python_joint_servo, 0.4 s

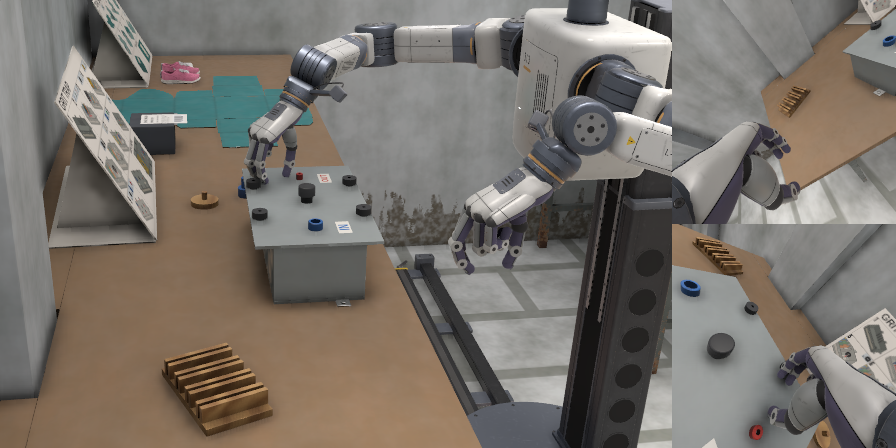R joints 80 41 -81 100 63 -61 34, 606 -109 134, 1 -1 -100, 87 48 0, 39, tips 15 18 124, 24 73 125, 5 71 124, -10 40 66, -22 39 59. L joints 105 111 -90 124 85 -69 14, 379 481 219, 0 0 -100, -100 0 0, 42, tips 15 -18 124, 24 -76 126, 7 -75 126, -10 -40 66, -22 -40 59. Torso joints 657. Base. Camera 791 1525 752, -17 -90 -40, -98 18 3
right.servo_j([1.395, 0.715, -1.421, 1.748, 1.094, -1.072, 0.591])
right.gripper.move(0.039)
right.move_thumb(0.015, 0.018, 0.124)
right.move_index(0.024, 0.073, 0.125)
right.move_middle(0.005, 0.071, 0.124)
right.move_ring(-0.010, 0.040, 0.066)
right.move_little(-0.022, 0.039, 0.059)
left.servo_j([1.828, 1.941, -1.565, 2.169, 1.483, -1.196, 0.240])
left.gripper.move(0.042)
left.move_thumb(0.015, -0.018, 0.124)
left.move_index(0.024, -0.076, 0.126)
left.move_middle(0.007, -0.075, 0.126)
left.move_ring(-0.010, -0.040, 0.066)
left.move_little(-0.022, -0.040, 0.059)
torso.move(0.657)
base.move(0.000, 0.000, 0.000)

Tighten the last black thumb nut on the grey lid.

right.servo_j([1.395, 0.615, -1.421, 1.661, 1.087, -1.079, 0.593])
right.gripper.move(0.044)
right.move_index(0.023, 0.076, 0.126)
right.move_middle(0.007, 0.079, 0.126)
right.move_little(-0.021, 0.039, 0.060)
left.servo_j([1.828, 1.938, -1.563, 2.171, 1.481, -1.198, 0.245])
left.move_middle(0.007, -0.076, 0.126)
left.move_ring(-0.010, -0.040, 0.065)
left.move_little(-0.021, -0.040, 0.059)
base.move(0.000, 0.000, 0.001)
